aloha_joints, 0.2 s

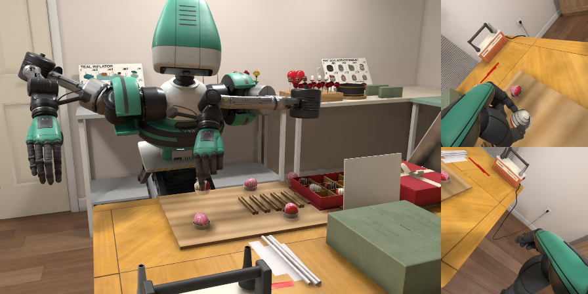R joints 68 128 -44 130 106 -47 15, 427 -416 134, 0 0 -100, 100 0 0, 96, tips 15 -12 123, 21 106 124, 4 106 125, -13 107 122, -28 104 102. L joints 112 25 -85 113 60 -80 69, 510 -63 86, 1 0 -100, -93 36 -1, 14, tips 15 -26 124, 15 -66 125, 7 -44 68, -9 -40 60, -21 -39 55. Torso joints 101. Base. Camera 1442 -349 435, -91 33 -25, 34 94 -1
[1.958, 0.431, -1.484, 1.979, 1.046, -1.402, 1.212, 0.15, 0.015, -0.026, 0.124, 0.015, -0.066, 0.125, 0.007, -0.044, 0.068, -0.009, -0.040, 0.060, -0.021, -0.039, 0.055, 1.186, 2.226, -0.770, 2.270, 1.853, -0.814, 0.260, 1.00, 0.015, -0.012, 0.123, 0.021, 0.106, 0.124, 0.004, 0.106, 0.125, -0.013, 0.107, 0.122, -0.028, 0.104, 0.102, 0.101, 0.000, 0.000, 0.000]

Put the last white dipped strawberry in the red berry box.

[1.933, 0.677, -1.442, 2.114, 1.114, -1.340, 1.041, 0.00, 0.015, -0.034, 0.122, 0.016, -0.059, 0.124, 0.007, -0.044, 0.065, -0.009, -0.041, 0.059, -0.021, -0.040, 0.054, 1.186, 2.227, -0.769, 2.270, 1.853, -0.814, 0.260, 1.00, 0.015, -0.012, 0.123, 0.021, 0.106, 0.124, 0.004, 0.106, 0.125, -0.013, 0.107, 0.122, -0.028, 0.104, 0.102, 0.101, 0.000, 0.000, 0.000]
